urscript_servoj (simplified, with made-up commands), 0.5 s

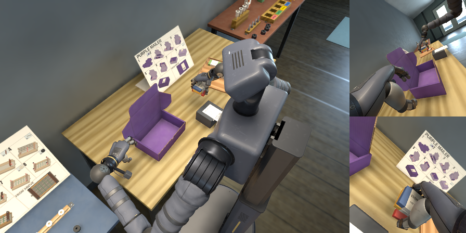R joints -28 48 19 124 40 -63 18, 396 -406 125, 0 0 -100, 100 -4 0, 77, tips 14 2 125, 21 94 126, 4 94 125, -12 94 121, -27 92 108. L joints 10 39 -10 105 99 -72 -56, 446 164 185, 2 -49 -87, -26 84 -48, 56, tips 15 -11 124, 24 -82 125, 6 -83 125, -10 -41 66, -21 -39 60. Torso joints 788. Base. Camera -32 545 1161, 34 -53 -78, -85 -53 0
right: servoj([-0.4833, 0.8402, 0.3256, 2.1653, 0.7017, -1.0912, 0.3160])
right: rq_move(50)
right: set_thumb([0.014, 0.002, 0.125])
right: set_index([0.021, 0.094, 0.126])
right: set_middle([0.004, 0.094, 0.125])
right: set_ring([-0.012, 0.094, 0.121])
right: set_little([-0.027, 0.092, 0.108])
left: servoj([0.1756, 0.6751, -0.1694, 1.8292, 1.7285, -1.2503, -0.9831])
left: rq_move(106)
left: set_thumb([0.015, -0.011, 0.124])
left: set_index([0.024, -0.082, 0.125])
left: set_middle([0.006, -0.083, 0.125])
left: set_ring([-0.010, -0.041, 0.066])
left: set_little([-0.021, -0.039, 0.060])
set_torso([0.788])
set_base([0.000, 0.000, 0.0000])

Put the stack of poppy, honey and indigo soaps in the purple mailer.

right: servoj([-0.3358, 0.7931, -0.0258, 2.3639, 0.5501, -1.1832, 0.3312])
right: rq_move(90)
right: set_thumb([0.015, 0.022, 0.125])
right: set_index([0.021, 0.083, 0.127])
right: set_middle([0.004, 0.088, 0.125])
right: set_ring([-0.013, 0.089, 0.122])
left: servoj([0.2201, 0.6285, -0.1532, 1.7614, 1.8142, -1.2609, -0.9432])
left: rq_move(107)
left: set_middle([0.006, -0.082, 0.125])
left: set_ring([-0.010, -0.041, 0.065])
left: set_little([-0.021, -0.039, 0.059])
set_base([0.000, 0.000, -0.0001])
